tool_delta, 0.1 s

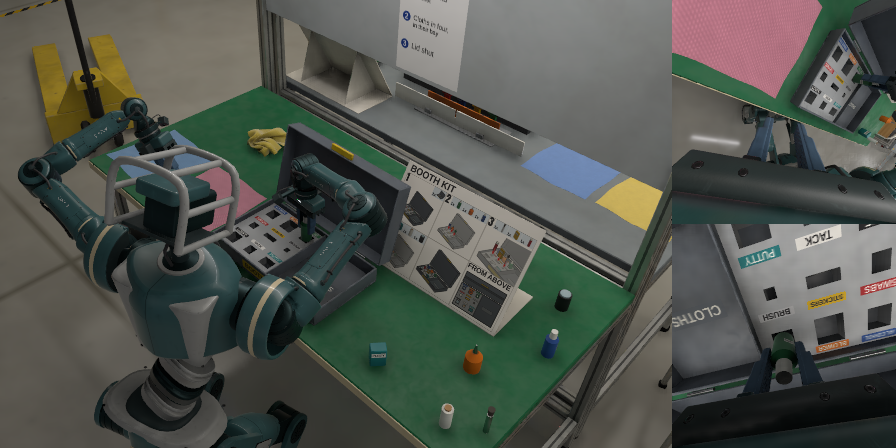R -72 1218 1413, -1 100 0, -67 -1 74, 31. L -449 1101 1498, 42 88 -22, 78 -47 -40, 30. Base. Camera 2094, 1 65 76, 100 -1 0

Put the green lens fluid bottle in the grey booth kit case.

R500500504500500500496 L500500500 B500500500
